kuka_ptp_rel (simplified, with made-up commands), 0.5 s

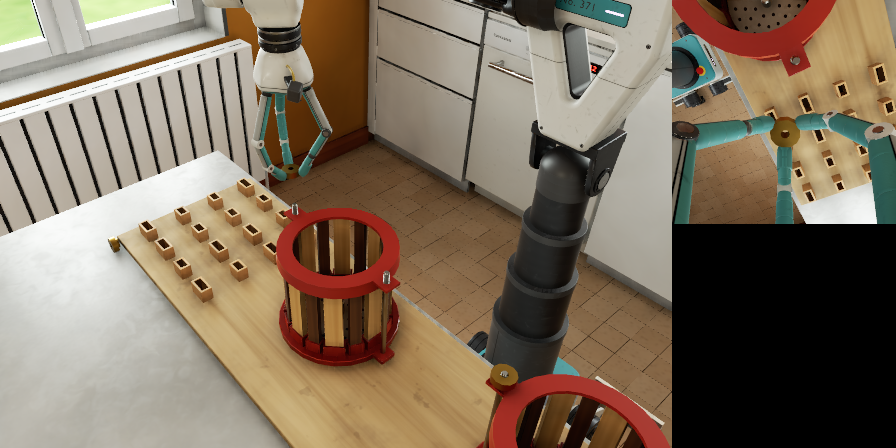R joints 114 56 -110 106 -77 86 -80, 462 -224 1105, 0 2 -100, 60 -80 -1, 24, tips 0 -17 199, 16 10 199, -16 10 199. Torso joints 438. Base. Camera 906 454 1635, -48 -61 -62, -78 63 -2

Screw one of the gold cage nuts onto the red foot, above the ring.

PTP_REL {A1 -1.74, A2 -4.72, A3 2.79, A4 -3.99, A5 0.08, A6 1.54, A7 -41.09}
GRIP(9.0)
SET_torso({t1 1.0})
